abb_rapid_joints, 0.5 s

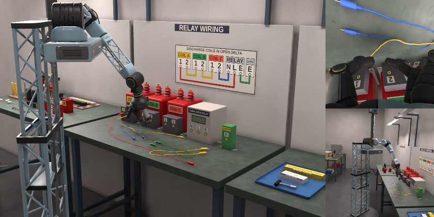R joints -95 87 -38 107 -52 -37 20, 371 506 73, 15 19 -97, -57 82 7, 25, tips 0 -25 157, 30 125 157, 0 23 160, -30 125 157. Torso joints 930. Base. Camera 459 -1898 763, 1 97 -24, 100 -1 0
MoveAbsJ [-94.9,87.0,-38.2,106.6,-52.2,-37.3,20.4], vmax, fine, tool0;
g_MoveTo 25.4;
Set_thumb [0.0,-25.3,157.5];
Set_index [30.3,124.7,156.8];
Set_middle [0.0,23.4,160.1];
Set_ring [-30.3,124.6,156.6];
Set_torso [930.3];
Set_base [0.0,0.0,0.0];

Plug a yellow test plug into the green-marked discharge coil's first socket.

MoveAbsJ [-92.5,92.0,-37.4,100.3,-51.1,-36.4,21.0], vmax, fine, tool0;
g_MoveTo 25.7;
Set_thumb [0.0,-25.2,157.5];
Set_index [30.3,124.8,156.7];
Set_middle [0.0,23.5,160.2];
